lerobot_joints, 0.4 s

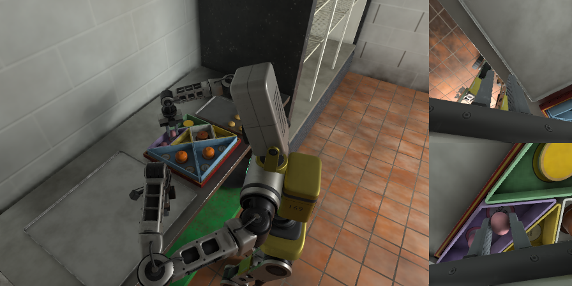R joints 100 42 -107 72 -80 83 -97, 542 -288 52, 0 0 -100, -81 -58 0, 29. L joints 94 48 -79 119 -80 101 97, 369 170 132, 0 0 -100, 43 -91 0, 22. Torso joints 418. Base. Camera 23 664 1031, 22 -68 -70, -96 -29 -1
{"right_j1.pos": 99.9, "right_j2.pos": 41.8, "right_j3.pos": -107.3, "right_j4.pos": 72.1, "right_j5.pos": -79.6, "right_j6.pos": 82.5, "right_j7.pos": -97.3, "right_grip.pos": 26, "left_j1.pos": 94.2, "left_j2.pos": 48.4, "left_j3.pos": -78.8, "left_j4.pos": 118.7, "left_j5.pos": -80.3, "left_j6.pos": 101.1, "left_j7.pos": 96.7, "left_grip.pos": 20, "t1.pos": 418.0, "forward.pos": 0.0, "left.pos": 0.0, "turn_left.pos": 0.0}

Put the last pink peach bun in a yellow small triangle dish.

{"right_j1.pos": 97.7, "right_j2.pos": 41.8, "right_j3.pos": -107.6, "right_j4.pos": 72.1, "right_j5.pos": -80.6, "right_j6.pos": 80.2, "right_j7.pos": -97.2, "right_grip.pos": 25, "left_j1.pos": 94.2, "left_j2.pos": 48.4, "left_j3.pos": -78.8, "left_j4.pos": 118.7, "left_j5.pos": -80.3, "left_j6.pos": 101.1, "left_j7.pos": 96.7, "left_grip.pos": 20, "t1.pos": 418.0, "forward.pos": 0.0, "left.pos": 0.0, "turn_left.pos": 0.0}
